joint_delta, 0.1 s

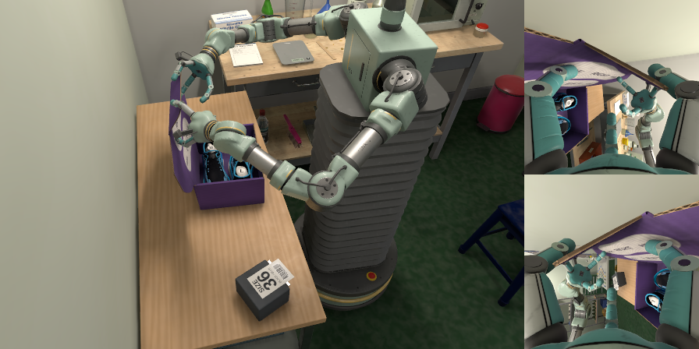R joints 65 39 -59 94 -103 40 -10, 654 -66 1192, 53 79 -31, -40 -9 -91, 109, tips 0 -64 146, 53 31 147, -54 32 146. L joints 61 39 -51 92 -101 47 -20, 655 84 1192, 52 -80 -31, 40 -10 91, 110, tips 0 65 146, 53 -31 147, -54 -32 147. Torso joints 493. Base. Camera 563 1059 1941, -10 -68 -72, -99 15 -1

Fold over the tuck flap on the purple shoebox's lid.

R458520500520542477384501t500503500i505500500m500500500 L459518502517537489390499t500495500i503500500m500500500 B500500500
